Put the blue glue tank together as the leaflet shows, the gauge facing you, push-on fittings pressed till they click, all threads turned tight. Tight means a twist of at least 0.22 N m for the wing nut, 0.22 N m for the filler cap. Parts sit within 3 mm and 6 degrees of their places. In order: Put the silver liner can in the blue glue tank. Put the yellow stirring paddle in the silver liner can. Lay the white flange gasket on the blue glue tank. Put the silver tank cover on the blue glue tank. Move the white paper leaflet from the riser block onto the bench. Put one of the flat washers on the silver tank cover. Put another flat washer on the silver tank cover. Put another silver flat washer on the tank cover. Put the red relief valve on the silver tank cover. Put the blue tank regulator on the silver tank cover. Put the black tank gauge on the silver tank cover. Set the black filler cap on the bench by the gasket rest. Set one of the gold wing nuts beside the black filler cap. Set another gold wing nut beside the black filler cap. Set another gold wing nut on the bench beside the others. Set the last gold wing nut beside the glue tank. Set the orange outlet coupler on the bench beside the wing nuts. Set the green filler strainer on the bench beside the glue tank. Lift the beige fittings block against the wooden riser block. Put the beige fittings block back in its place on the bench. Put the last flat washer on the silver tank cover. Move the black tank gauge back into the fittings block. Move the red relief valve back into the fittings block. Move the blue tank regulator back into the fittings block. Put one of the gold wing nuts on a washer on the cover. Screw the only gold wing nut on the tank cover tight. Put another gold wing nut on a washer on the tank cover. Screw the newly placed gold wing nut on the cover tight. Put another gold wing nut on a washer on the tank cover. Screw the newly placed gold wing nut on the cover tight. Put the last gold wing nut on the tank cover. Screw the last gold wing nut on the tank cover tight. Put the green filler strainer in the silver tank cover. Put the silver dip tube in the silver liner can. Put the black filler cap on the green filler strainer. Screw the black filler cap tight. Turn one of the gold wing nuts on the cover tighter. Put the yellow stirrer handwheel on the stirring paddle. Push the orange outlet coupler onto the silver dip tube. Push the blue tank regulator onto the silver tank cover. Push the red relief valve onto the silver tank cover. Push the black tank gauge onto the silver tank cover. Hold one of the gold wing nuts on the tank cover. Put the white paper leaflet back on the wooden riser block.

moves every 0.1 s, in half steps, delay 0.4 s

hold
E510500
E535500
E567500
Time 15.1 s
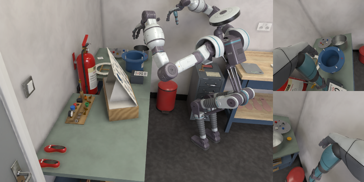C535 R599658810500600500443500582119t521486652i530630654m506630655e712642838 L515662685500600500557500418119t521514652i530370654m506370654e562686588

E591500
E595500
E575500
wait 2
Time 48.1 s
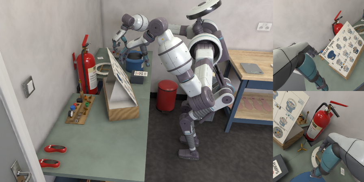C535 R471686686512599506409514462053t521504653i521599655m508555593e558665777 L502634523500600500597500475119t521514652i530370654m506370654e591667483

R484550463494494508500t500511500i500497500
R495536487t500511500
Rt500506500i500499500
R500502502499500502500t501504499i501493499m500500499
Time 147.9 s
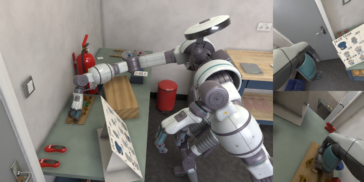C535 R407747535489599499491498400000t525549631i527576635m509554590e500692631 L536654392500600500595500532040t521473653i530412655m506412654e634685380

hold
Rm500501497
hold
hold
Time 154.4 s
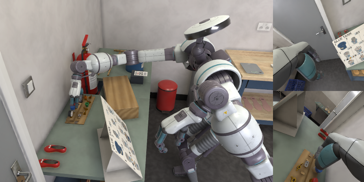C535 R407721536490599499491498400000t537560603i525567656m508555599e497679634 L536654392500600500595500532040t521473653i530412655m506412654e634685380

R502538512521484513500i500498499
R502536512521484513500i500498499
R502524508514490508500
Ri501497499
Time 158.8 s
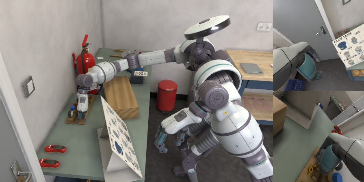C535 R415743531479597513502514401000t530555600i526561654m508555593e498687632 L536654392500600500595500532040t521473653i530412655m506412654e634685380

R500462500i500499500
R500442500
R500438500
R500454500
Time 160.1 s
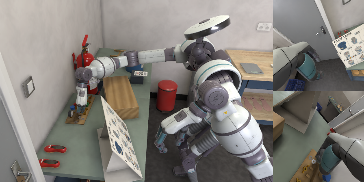C535 R415731532479597513502514401000t530554600i526560654m508555593e497682633 L536654392500600500595500532040t521473653i530412655m506412654e634685380

R469518476501514502500
R484516488
hold
hold
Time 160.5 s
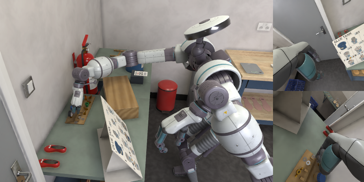C535 R408728526481597515491514401000t530554600i526560654m508555593e494678625 L536654392500600500595500532040t521473653i530412655m506412654e634685380

R502500499
R502502499500502500500
hold
R500512500
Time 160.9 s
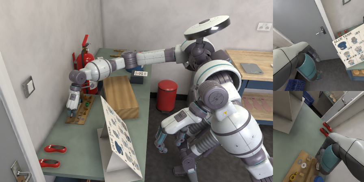C535 R404731523482597517485514402000t530554600i526560654m508555593e493679620 L535654392500600500595500532040t521473653i530412655m506412654e634685380

R500532500
R500546500
R500544500
R500536500500502500500
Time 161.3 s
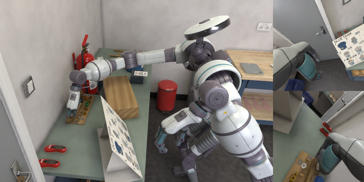C535 R404731523482597517484514402000t530554600i526560654m508555593e493679620 L536654392500600500595500532040t521473653i530412655m506412654e634685380

R500532500e504510498
R500522500e502504499
R500510500
hold
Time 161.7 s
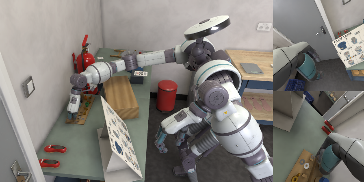C535 R404738523482597517484514402000t530554600i526560654m508555593e494682619 L536654392500600500595500532040t521473653i530412655m506412654e634685380

hold
hold
hold
hold
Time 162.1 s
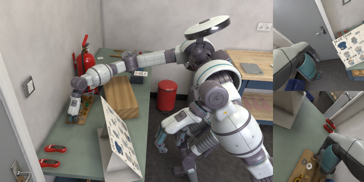C535 R404743523482597517483514402000t530554600i526560654m508555593e494684619 L536654392500600500595500532040t521473653i530412655m506412654e634685380

R500502500500498500500
hold
R500502500
R500502500
R504502500
R513502499
R521502497500502500500
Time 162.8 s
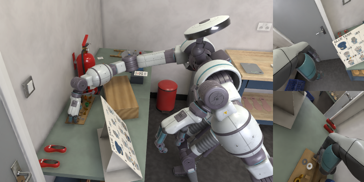C535 R404743523482597517484514402000t530554600i526560654m508555593e494684619 L536654392500600500595500532040t521473653i530412655m506412654e634685380

R523504496
R524504498
R523504501
R523504504
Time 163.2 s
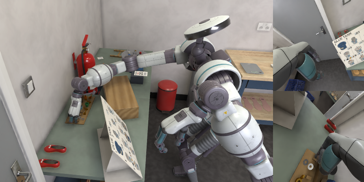C535 R406743523482597517484514402000t530554600i526560654m508555593e495685619 L536654392500600500595500532040t521473653i530412655m506412654e634685380

R521504505
R521502505
R519502506
R515504506i500499500
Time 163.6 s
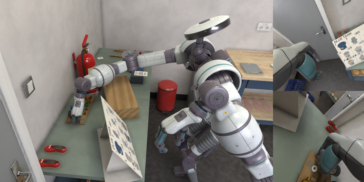C535 R410744522482597517483514402000t530554600i526560654m508555593e496686623 L536654392500600500595500532040t521473653i530412655m506412654e634685380

hold
R503504501
hold
hold
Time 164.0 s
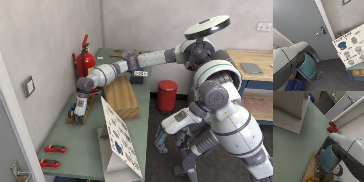C535 R414744523482597517483514402000t530554600i526560654m508555593e497686626 L536654392500600500595500532040t521473653i530412655m506412654e634685380

R501478502i500498499
R501452502
R500434500i500498499
R502444499i500500501
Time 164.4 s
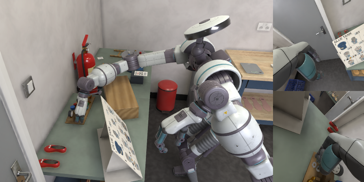C535 R415743523482597517483514402000t530555600i526560654m508555593e497687627 L536654392500600500595500532040t521473653i530412655m506412654e634685380

R499466498i500499500
R497486499i500501500
hold
hold
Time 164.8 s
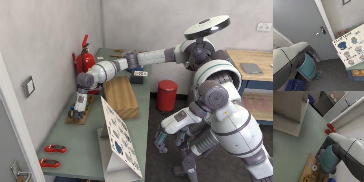C535 R415734524482597517483514402000t530555600i526558653m508555593e496683628 L536654392500600500595500532040t521473653i530412655m506412654e634685380

Ri500501501
Rt499501506i498511503
Rt497491535i496533505
Rt494461552i496555502
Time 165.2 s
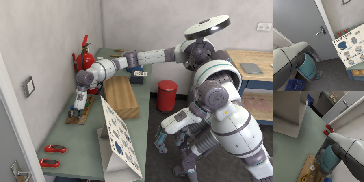C535 R415731524482597517483514402000t530554600i526559653m508555593e496682628 L535654392500600500595500532040t521473653i530412655m506412654e634685380

Rt493438544i498554498
Rt495442520i500534496
Rt498469502i500520495
Rt499487498
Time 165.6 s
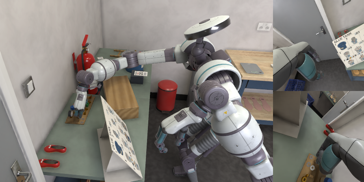C535 R415731524482597517483514402000t528553620i523579658m508555593e496682628 L536654392500600500595500532040t521473653i530412655m506412654e634685380

Rt499494498
Rt499495499
hold
hold
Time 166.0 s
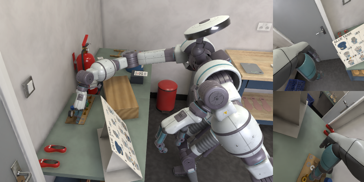C535 R415731524482597517483514402077t522492653i522623655m508555593e496682628 L536654392500600500595500532040t521473653i530412655m506412654e634685380

R500502500499502498500t500503501i499499500
R497506499493512492500t500509502i499496501e502502504
R495514498486522487500t500512502i499493501
R494514501481528483500t500513501i500492500
R495514503481530483500t500510500i500492499
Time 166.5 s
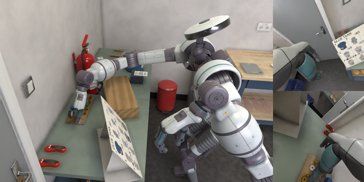C535 R415731524482597517483514402084t521486652i522627654m508555593e496682628 L536654392500600500595500532040t521473653i530412655m506412654e634685380

R495510503480530484500t500508499
R496512502479530487500t500508500i500495499
R496516505479530487500t500508499i500494500
R496518502480526488500t500510494i500491496
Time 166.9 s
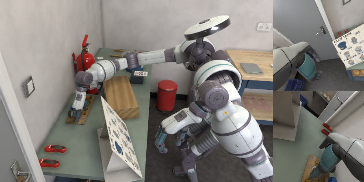C535 R415733523490599513474510404070t521496654i521618656m508555593e496684629 L536654392500600500595500532040t521473653i530412655m506412654e634685380

R498514501486516492500t501510489i501489491
Rt502510484i502490485
R499498498498502501500t502506487i503491484
Rt501507490i502491489
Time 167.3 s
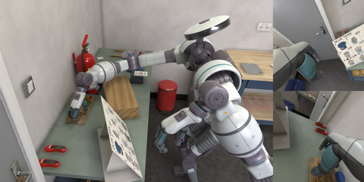C535 R414735523502600499455500411055t521507654i521610655m508555593e499689632 L536654392500600500595500532040t521473653i530412655m506412654e634685380

Rt501508495i502491495
R499500503t500510497i501491499
Rt500508499i500495500
Rt500498502i500499500
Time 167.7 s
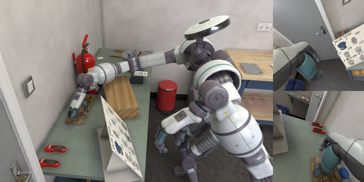C535 R414738523507599490446496416033t523522638i524594640m508555593e500692633 L536654392500600500595500532040t521473653i530412655m506412654e634685380

Rt501498499i501496499m500500498
Rt500499500i500498500m501500500
Rt500504499
Rt500502500i500499500m500499500
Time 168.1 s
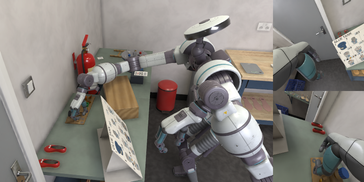C535 R414738523507599490446495416020t524530633i525585635m508555593e501692633 L536654392500600500595500532040t521473653i530412655m506412654e634685380

Ri500501500m499500500
R500512500i500500499
R502530499t500502500i500501500e504506498
R502544499
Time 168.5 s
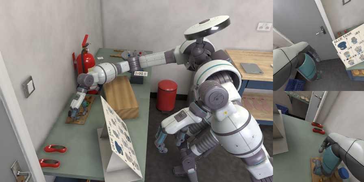C535 R414738523507599490446495416018t524531633i526582635m509554593e501692633 L536654392500600500595500532040t521473653i530412655m506412654e634685380

R500544500
R500540500
R500528500
R500516500501500502500
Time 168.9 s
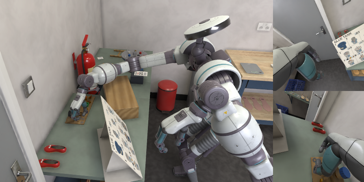C535 R414739523506599490446495416016t524532633i526582635m508554593e501693633 L536654392500600500595500532040t521473653i530412655m506412654e634685380

hold
hold
hold
hold
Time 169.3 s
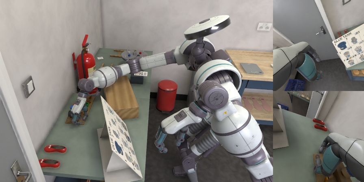C535 R414748523507599490446496416015t524534633i526583635m508554593e502696632 L536654392500600500595500532040t521473653i530412655m506412654e634685380

R500502500
hold
R500504500
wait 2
Rt500501500i500499500
Rt500504500i501496500
hold
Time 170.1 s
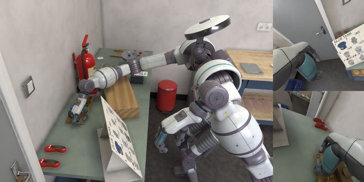C535 R414749523506599491446496416014t524534633i526583635m508554593e502697632 L536654392500600500595500532040t521473653i530412655m506412654e634685380

R499502498i500496500
Rt500503500i500496500
Ri500496500
Rt500502500i501496500
Rt500503500i501495500
hold
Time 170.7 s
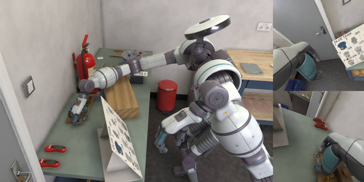C535 R414749523506599491446496416009t524537633i526578635m508554593e502697632 L536654392500600500595500532040t521473653i530412655m506412654e634685380

Rt500504500i500496500
Rt500500499i500499500
Rt500502499i500498499m501500498
Rt500503498i500497498m501499496
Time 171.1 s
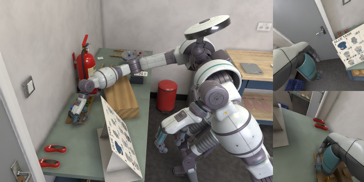C535 R414749523506599491446496416005t524539633i527574635m508554593e502697632 L536654392500600500595500532040t521473653i530412655m506412654e634685380

Rt500504499i500496498
Rm500500496
Ri501496498m500500496
Rm500500496
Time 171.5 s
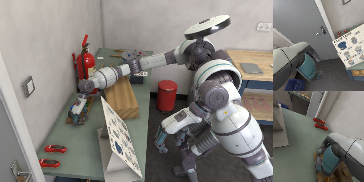C535 R414749523506599491446496416004t524539633i527573636m508554592e502697632 L536654392500600500595500532040t521473653i530412655m506412654e634685380

R500498500m500500496
R501476502
R503450505500502500500m500501497
R514434526
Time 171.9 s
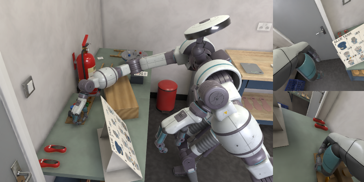C535 R414749523506599491446496416004t524539633i527573636m509554586e502697632 L536654392500600500595500532040t521473653i530412655m506412654e634685380

R531436552t500503499i500497499
R544442576500502500500m500500501
R553448587m500500502e534478600
R555454595499502498500i501496498e544476604
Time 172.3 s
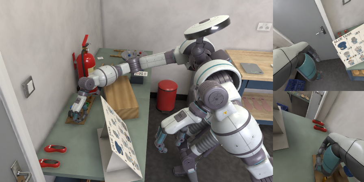C535 R415743523506599491445496417004t524539633i527573636m509554582e502695633 L535654392500600500595500532040t521473653i530412655m506412654e634685380

R556456597501504497500t500504499
R559460598501504497500i501495498m500500499
R560464597m500500498
R559466598499502498500t500505498
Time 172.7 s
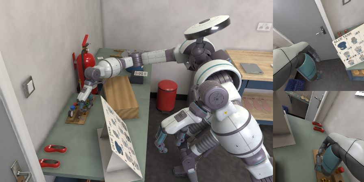C535 R424731539505599491444495417004t524539633i527573636m509555583e507691649 L536654392500600500595500532040t521473653i530412655m506412654e634685380

R559466598501504497500m500500498e565470590
R559466600501506497500
R560464600
R560466600501506497500
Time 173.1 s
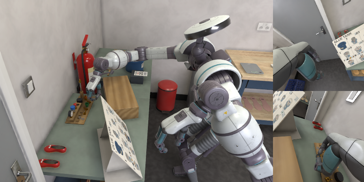C535 R436723558505599491442495419005t524539634i527572636m509555582e518687669 L536654392500600500595500532040t521473653i530412655m506412654e634685380

R559468598501506497500
R559468598502506499500
R560470600502506499500e593450570
R560468600502506499500
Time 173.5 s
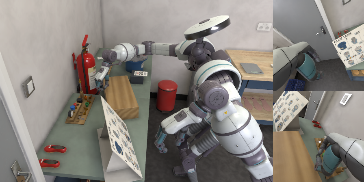C535 R448716578504599491439495421004t524539634i527572636m509555581e532681687 L536654392500600500595500532040t521473653i530412655m506412654e634685380

R560470600499506498500
R560472600499506498500
R560472600501508497500
R560472600502508499500
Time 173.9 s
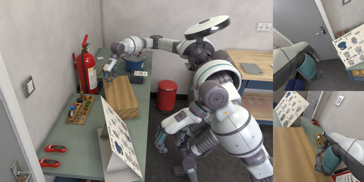C535 R459710598503600492435496424004t524539634i527572636m509555581e550673702 L535654392500600500595500532040t521473653i530412655m506412654e634685380

R560474600502506499500
R559476600502506499500
R560478600501506497500i501496498
R560478600499506498500t501504498m500500501
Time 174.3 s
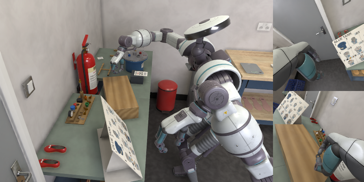C535 R472704618503600491431496427004t524539634i527572636m509555581e572662713 L536654392500600500595500532040t521473653i530412655m506412654e634685380

R558478601500506500500i500497498m500500502e608436502
R559482600502506499500m500500503e603444496
R560482600
R560488601501504497500m500500502
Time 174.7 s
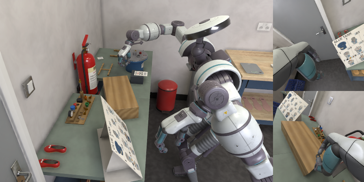C535 R484699639503600492428496430004t524539634i527572636m509555581e595647718 L536654392500600500595500532040t521473653i530412655m506412654e634685380

R560488601502504499500
R560494601502504499500
R560496601502504499500
R560504601
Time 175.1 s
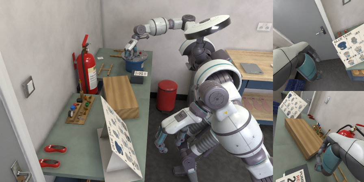C535 R496695659502600492426496433004t524539634i527572636m509555584e617634717 L536654392500600500595500532040t521473653i530412655m506412654e634685380

R560510600499504498500
R558524596
R553536587502502499500
R536548560
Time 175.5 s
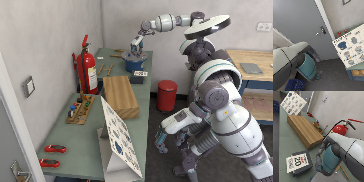C535 R509694680502600492424496435004t524539634i527572636m509555584e634627714 L536654392500600500595500532040t521473653i530412655m506412654e634685380

R519552531
R506536511
R499514503502502499500
hold
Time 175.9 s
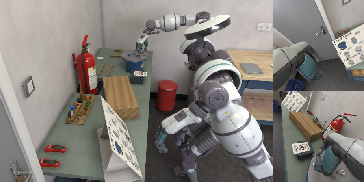C535 R520699699501600492423496437004t524539634i527572636m509555584e645626710 L536654392500600500595500532040t521473653i530412655m506412654e634685380

hold
hold
hold
R493506495
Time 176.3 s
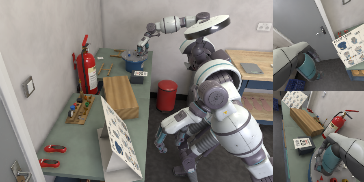C535 R521706701502600492422496437004t524539634i527572636m509555584e646627710 L535654392500600500595500532040t521473653i530412655m506412654e634685380

R486510492
R489510492
hold
R500500500
hold
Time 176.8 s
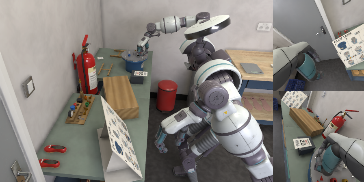C535 R521705701502600493422497437004t524539634i527572636m509555584e646627710 L536654392500600500595500532040t521473653i530412655m506412654e634685380

hold
Rt500503499m500500501
hold
R502500499
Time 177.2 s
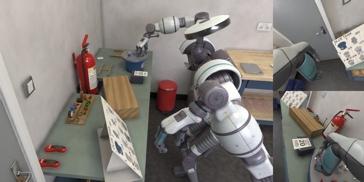C535 R519707700502600492422497437004t524539634i527572636m509555584e644627711 L535654392500600500595500532040t521473653i530412655m506412654e634685380

R503502501
R503506501
R498508501
R495508498
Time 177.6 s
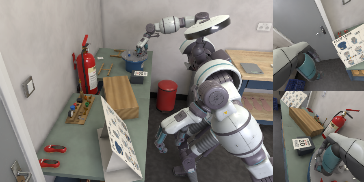C535 R519707700502600493422497437004t524539634i527572636m509555585e644627711 L536654392500600500595500532040t521473653i530412655m506412654e634685380

R495508498
R499508498
hold
hold
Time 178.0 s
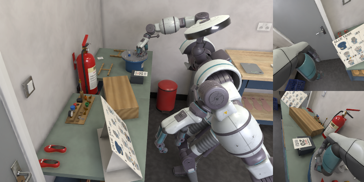C535 R520708700502600492422497437004t524539634i527572635m509555585e644627711 L536654392500600500595500532040t521473653i530412655m506412654e634685380

hold
R500500500
hold
hold
